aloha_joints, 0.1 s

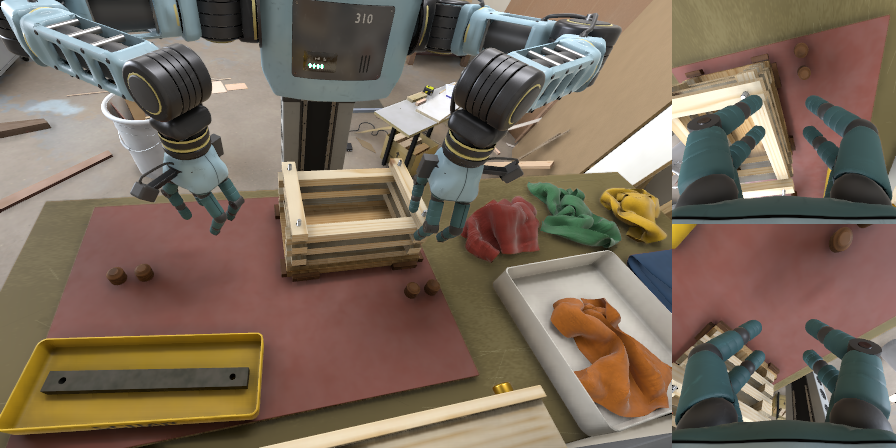R joints 96 68 -91 119 -86 92 -1, 414 -261 139, 0 1 -100, -61 -79 0, 42, tips 18 -29 131, 19 29 131, -19 29 131, -19 -29 131. L joints 102 29 -93 90 -79 93 50, 491 90 181, -1 0 -100, 98 -19 -1, 42, tips 19 29 131, 19 -29 131, -19 -29 131, -19 29 131. Torso joints 662. Base. Camera 790 -162 551, -62 20 -76, 17 98 12
[1.777, 0.505, -1.620, 1.573, -1.386, 1.620, 0.875, 0.37, 0.019, 0.029, 0.131, 0.019, -0.029, 0.131, -0.019, -0.029, 0.131, -0.019, 0.029, 0.131, 1.668, 1.188, -1.587, 2.076, -1.497, 1.613, -0.021, 0.38, 0.018, -0.029, 0.131, 0.019, 0.029, 0.131, -0.019, 0.029, 0.131, -0.019, -0.029, 0.131, 0.662, 0.000, 0.000, 0.000]

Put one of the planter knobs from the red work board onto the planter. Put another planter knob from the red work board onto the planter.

[1.741, 0.404, -1.662, 1.373, -1.416, 1.572, 1.249, 0.38, 0.019, 0.029, 0.131, 0.019, -0.029, 0.132, -0.019, -0.029, 0.131, -0.019, 0.029, 0.131, 1.583, 1.306, -1.638, 1.980, -1.595, 1.520, 0.082, 0.38, 0.018, -0.030, 0.131, 0.019, 0.030, 0.131, -0.019, 0.029, 0.131, -0.019, -0.029, 0.131, 0.662, 0.000, 0.000, 0.000]
